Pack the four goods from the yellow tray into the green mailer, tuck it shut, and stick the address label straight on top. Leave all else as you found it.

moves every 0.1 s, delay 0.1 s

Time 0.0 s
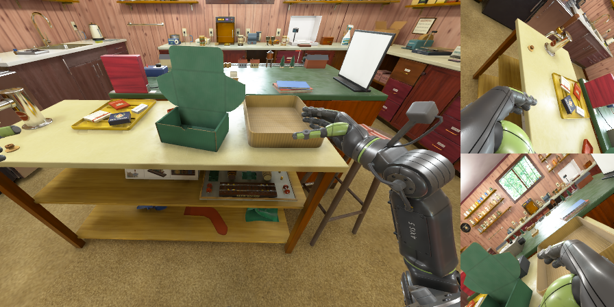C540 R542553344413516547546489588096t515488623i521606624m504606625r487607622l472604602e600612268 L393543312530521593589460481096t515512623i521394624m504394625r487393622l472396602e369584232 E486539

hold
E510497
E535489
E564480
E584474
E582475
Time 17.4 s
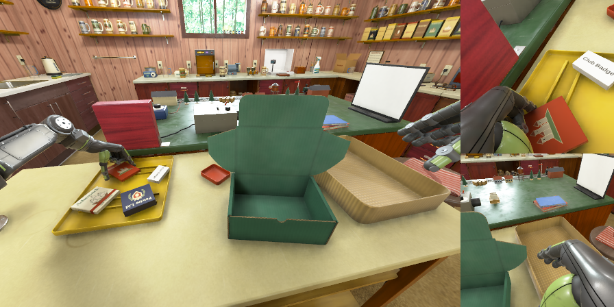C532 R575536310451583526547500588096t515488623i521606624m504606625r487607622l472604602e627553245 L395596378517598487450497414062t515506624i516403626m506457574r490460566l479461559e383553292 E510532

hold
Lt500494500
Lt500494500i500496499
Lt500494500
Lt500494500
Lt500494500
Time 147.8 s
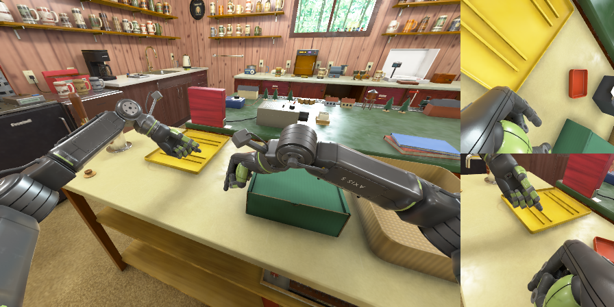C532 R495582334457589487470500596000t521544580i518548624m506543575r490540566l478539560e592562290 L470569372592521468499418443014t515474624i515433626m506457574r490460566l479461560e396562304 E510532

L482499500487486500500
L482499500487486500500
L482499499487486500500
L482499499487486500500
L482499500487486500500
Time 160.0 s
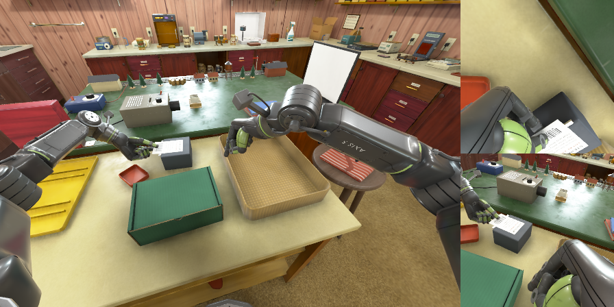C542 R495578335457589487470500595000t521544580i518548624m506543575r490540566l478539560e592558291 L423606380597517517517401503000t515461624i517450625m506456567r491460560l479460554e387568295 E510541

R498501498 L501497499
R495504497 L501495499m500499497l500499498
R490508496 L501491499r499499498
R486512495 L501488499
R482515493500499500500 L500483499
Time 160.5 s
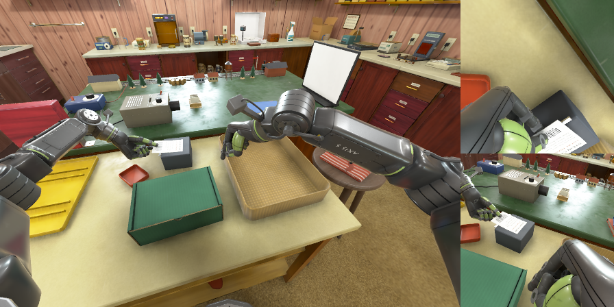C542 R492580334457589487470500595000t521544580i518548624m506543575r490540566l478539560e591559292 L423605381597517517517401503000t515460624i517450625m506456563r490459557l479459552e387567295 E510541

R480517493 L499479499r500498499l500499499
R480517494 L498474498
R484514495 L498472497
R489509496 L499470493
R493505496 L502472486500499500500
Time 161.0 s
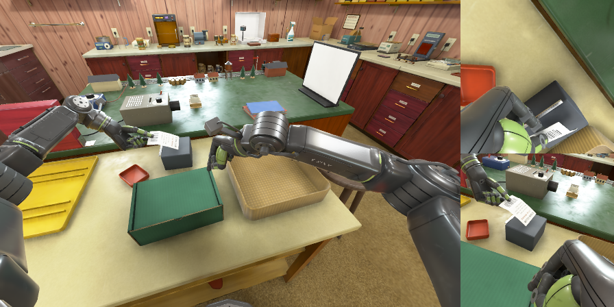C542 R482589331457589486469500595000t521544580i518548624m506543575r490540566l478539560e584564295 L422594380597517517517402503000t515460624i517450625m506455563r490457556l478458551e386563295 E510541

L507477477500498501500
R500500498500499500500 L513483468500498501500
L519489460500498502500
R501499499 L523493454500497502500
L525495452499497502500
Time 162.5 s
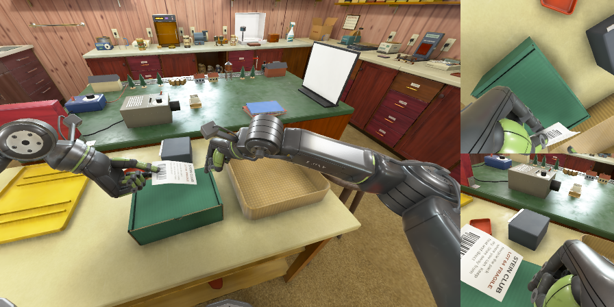C542 R480590331457589486468500595000t521544580i518548624m506543575r490540566l478539560e582565296 L449581322591527530526404509000t515460624i517450625m506455563r490457555l478458551e365552251 E510541

Lt502488496i502513495
hold
hold
L502499499
hold
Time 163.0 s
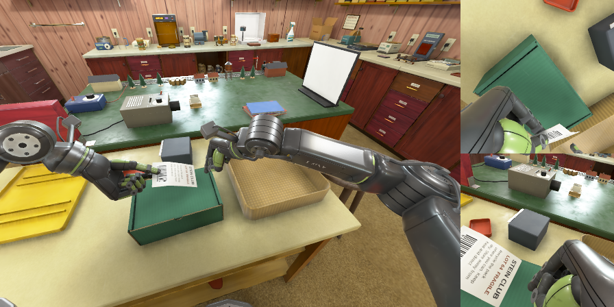C542 R480590331457589486468500595000t521544580i518548624m506543575r490540566l478539560e582565296 L449581321592527530526404509000t515461624i517451625m506455563r490457555l478458551e365551250 E510541

L501499499
R502499499 Lt503486495
hold
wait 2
L501501499499499502500
R501499498 L501504499497499503500
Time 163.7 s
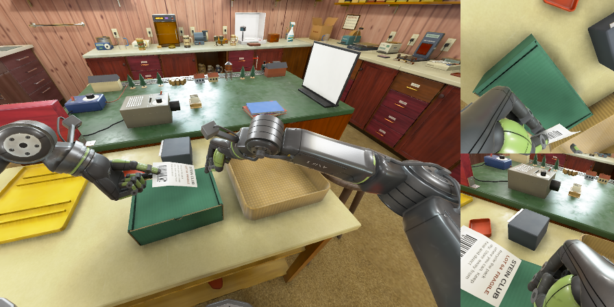C542 R481591331457589486468500595000t521544580i518548624m506543575r490540566l478539560e583565296 L449581321592527530526404509000t515461624i517451625m506455563r490457555l478458551e365551250 E510541

L501509498495498504500
L500513499493498505500
R500499498 L500516498492498505500
R499500498 L499517498492497505500
R495502496 L497517497494498504500
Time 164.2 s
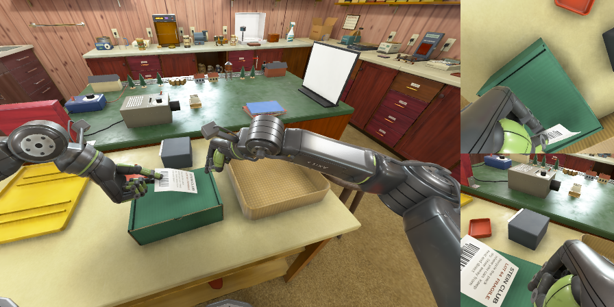C542 R481591331457589486468500595000t521544580i518548624m506543575r490540566l478539560e583565296 L449586321589536529532407517000t515461624i517451625m506455563r490457555l478458551e366553255 E510541

R491505495 L496516497497499503500
R484508493 L495514497
R479511492 L496513497
R475513490 L497511497
R475515491 L498508497
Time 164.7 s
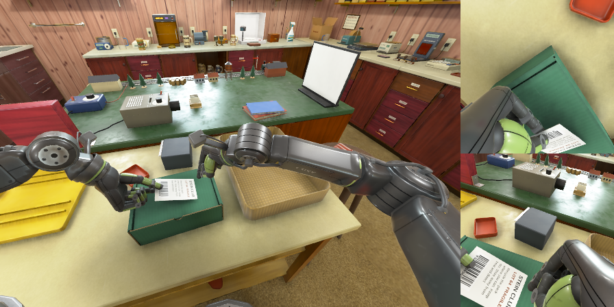C542 R474594328457589486468500595000t521544580i518548624m506543575r490540566l478539560e577566298 L447596320586542529536410525000t515461624i517451625m506455563r490457555l478458551e366553255 E510541

R479514492 L499505498
R484513493 L499502499
R490511495 L500500499
R495510497
R499509499
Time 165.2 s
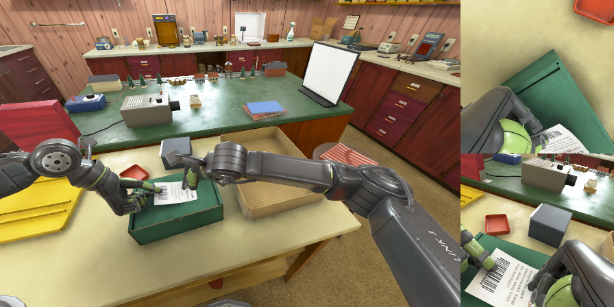C542 R464601325457589485468500595000t521544580i518548624m506543575r490540566l478539560e569571299 L446599320586542529536410525000t515461624i517451625m506455563r490457555l478458551e366553254 E510541

R500507499
R500508498i499502501
R500508498
R501508497 L500499499499500500500
R501508497
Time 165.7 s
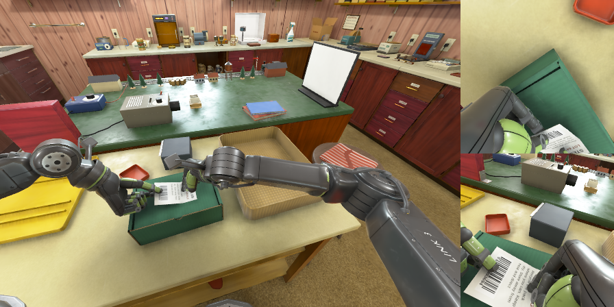C542 R462604325456589486468499595000t521544580i518545624m506543575r490540566l478539560e568572300 L446599320586542529536410525000t515461624i517451625m506455563r490457555l478458551e366553254 E510541

L501499500
hold
hold
Ri499504501
R501507497
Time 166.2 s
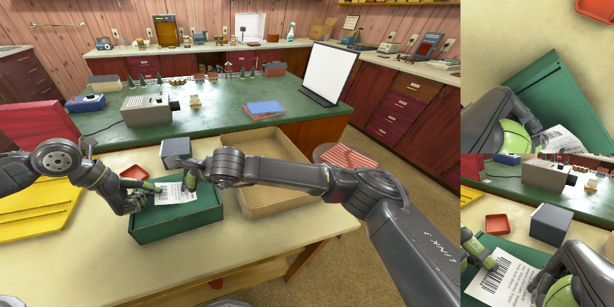C542 R462604325456589486468499595000t521544580i518545623m506543575r490540566l478539560e568572300 L446599320586542529536410526000t515461624i517451625m506455563r490457555l478458551e366553254 E510541

Ri499505502
R501506497 Lt502489497i501508497
Ri499506502 Lt501496499i501503499
Ri498506502 Lt500501500i500499500
Ri498507502 Lt500503500i499497501
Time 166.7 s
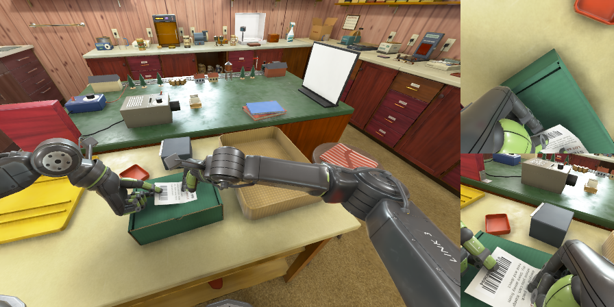C542 R462604325456589486468499595000t521544580i518546624m506543575r490540566l478539560e568572300 L446599320586542529536410526000t515462624i517451625m506455563r490457555l478458551e366553254 E510541

Ri498508502 Lt500505499i499495501
Lt500510500i497483502m500501505r500502504l500502504
Lt500506500i498485499m500502507l500501503
Lt500500501i498483498m500501507r500502507l501502506
Lt500497500i498484497m500500506r500500504l501500503
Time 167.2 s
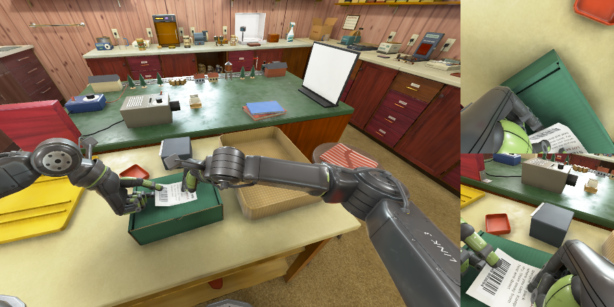C542 R462604325456589486468499595000t521544580i518546624m506543575r490540566l478539560e568572300 L445599320586542529536410526004t515470624i516445627m506456566r490458558l478459553e366553254 E510541

L498500497i498485498m500499503r500500502l500500503
R501506499i498509503 Lt500501499i498485499m500500502r500500502l500500502
L495502496498500502500t500502500i498485500m500500502
Ri498510502 L492501495497500505500i497485501r500500502
Ri498508502 L490499495496501507500i497486502r500500502l500500501
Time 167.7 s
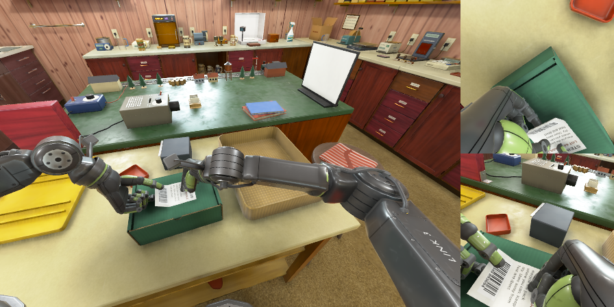C542 R462603325456589486468499595000t521544580i517547624m506543575r490540566l478539560e567572300 L446598320586542529536410525007t515469624i516437623m506457573r490459563l478460558e365553255 E510541

Ri498509502 L488497494496501509500i497487502
Ri498508503 L485496493496501509500i498490502r500501501
Ri498510503 L483495492496501509500l501501501
Ri498508503 L479495492496500508500i499496501
L475495491497500506500i499498501
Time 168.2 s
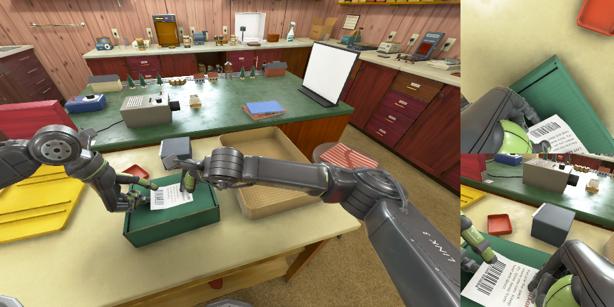C542 R461603324456588486468499595000t521544580i517546624m506543575r490540566l478539560e567572300 L442597319580554525548417528012t515470624i514429626m506457575r490460566l478460559e366554258 E510541

Ri498510503 L479495492499500504500i500502501
L488497495i501509499e498499490
Ri498511503 L495498498499500501500i501510499e499501496
Li501507499e500502500
hold
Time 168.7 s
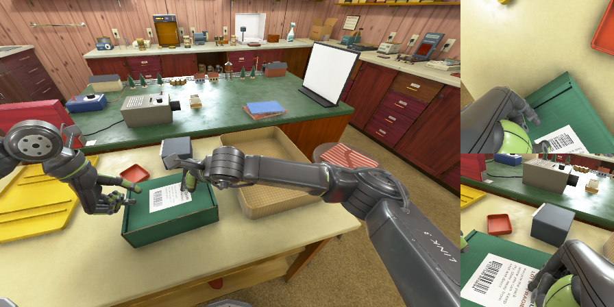C542 R462603325456589486468499595000t521544580i517547624m506543575r490540566l478539560e568572300 L433595315576561523554422531010t515470624i515433626m506457574r490460566l479461560e366552253 E510541

hold
hold
Li500501500
L502500501
L502500502
hold
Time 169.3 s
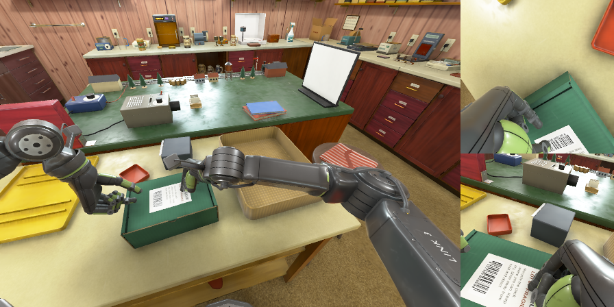C542 R462603325456589486468499595000t521544580i517548624m506543575r490540566l478539560e568572300 L433595315576561522554422531008t515470624i515437626m506457574r490460566l479461560e366553253 E510541

hold
Ri498509502
hold
R502506500i497510503 L497500499501501501500
R500505499i498509503 L491501496502501501500
R497502497i497514504 L482502492504502501500
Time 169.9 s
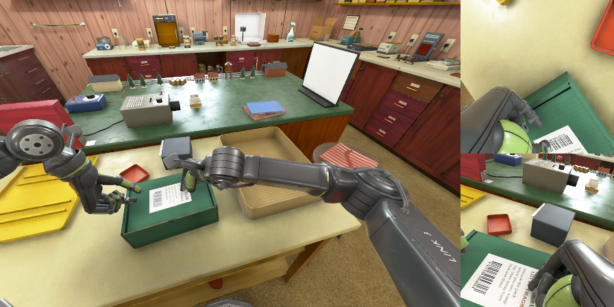C542 R462603325456589486468499595000t521544580i517548624m506543575r490540566l478539560e568572300 L432596315576562522554422531008t515470624i515437626m506457574r490460566l479461560e366553253 E510541

R493499495i497512503 L472503488506502502500
R490497494i498509502 L469506487506502503500
R490495494i498506501 L472510488505502502500e502494466
R494493496500499500500i499501500 L482516491504502501500
R502493499i501495499 L493523496502501501500
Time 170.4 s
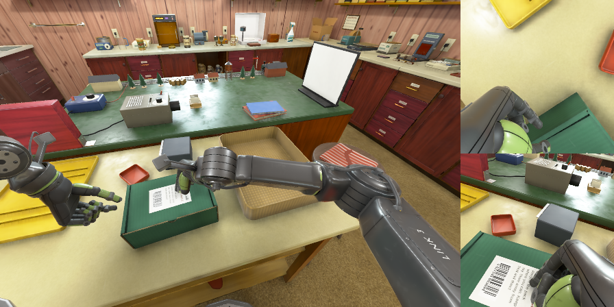C542 R459602323457589486468500595000t521544580i516555627m506543575r490540566l478539560e564571301 L420598311575562525557421523008t515470624i515437626m506457574r490460566l479461560e365548235 E510541

R509496502i501493498 L502526498
R513498504 L506521501
R513501504 L507514501
R509505502 L506506501
R505508500 L504502500
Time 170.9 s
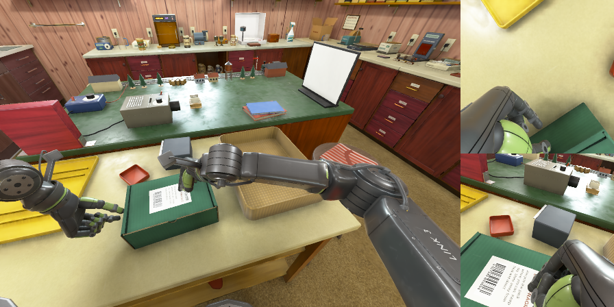C542 R462601323457589485467500595000t521544580i517546624m506543575r490540566l478539560e567570300 L418611310575561526558421520008t515470624i515437626m506457575r490460566l479461560e366548235 E510541

R502508499
R500507499 L502499500
R498505499i500502501
R494504497i500502501
R488504494
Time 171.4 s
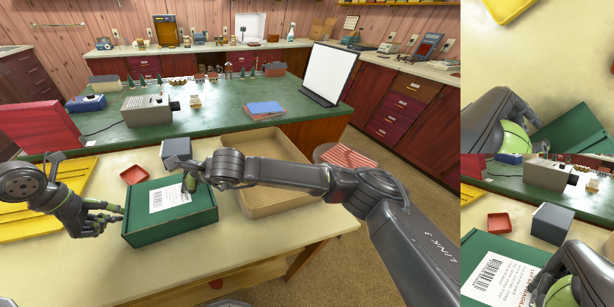C542 R462604324457589486468499595000t521544580i518545623m506543575r490540566l478539560e568572300 L419611310574562526558421520007t515468624i515437626m506457575r490460566l479461560e365548236 E510541

R484504493i499504502
R484504493
R484504493i499507502e482506501 Lt500503501
R484504493i499506502e482500502
R483504493e483492503
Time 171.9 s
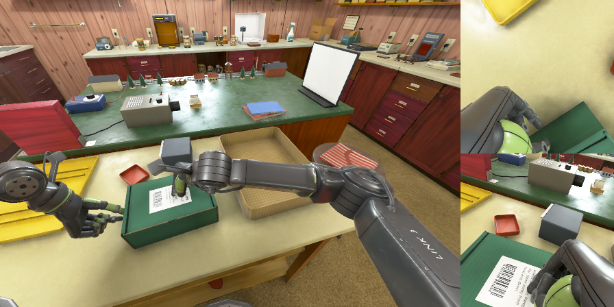C542 R456604322457589486467499595000t521544580i518543622m506543575r490540566l478539560e561572301 L419611310575561526558421520007t515469624i515437626m506457575r490460566l479461560e365548236 E510541

R483503493i498507503e483490503
R483503493e482494502
R484504493e482498501 Lt500504501
R483504492i498508503e481501500
R483504493i498510503e481503499
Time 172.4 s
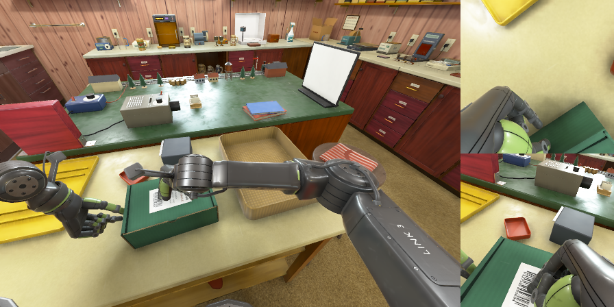C542 R447604319457589485467499594000t521544580i518544623m506543575r490540566l478539560e553568302 L419611310574562526558421520007t515469624i515437626m506457575r490460566l479461560e365548236 E510541

R484505493i498511503
R485505494 Lt500505501
R488505495
R493505496i498510503 Lt500505500
Lt500505500
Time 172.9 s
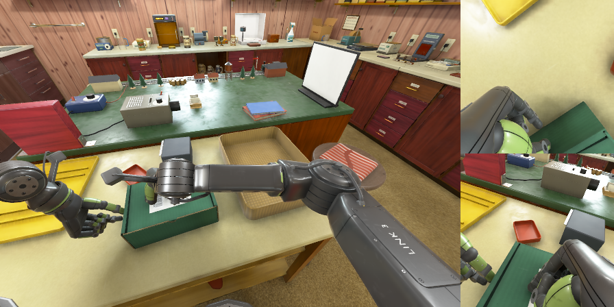C542 R439604316457589486467499595000t521544580i517546624m506543575r490540566l478539560e545568302 L419611310574562526558421520007t515468624i515437626m506457575r490460566l479461560e365548236 E510541

R499505498
Lt500505501
Lt499505501
hold
Lt499505501
hold
R501505499
R501504499 L499499500
R502502500i499507502 L497498498t499506502
